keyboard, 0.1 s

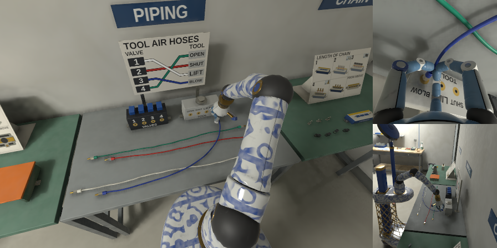R 180 722 667, -6 96 28, -97 1 -25, 2, tips 0 -10 132, 8 6 132, -3 6 131. Base. Camera 1605, 0 76 65, 100 0 0

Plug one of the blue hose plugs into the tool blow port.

> w2 z5 thumb 0 1 -1 index -1 0 -1 middle 0 0 -1
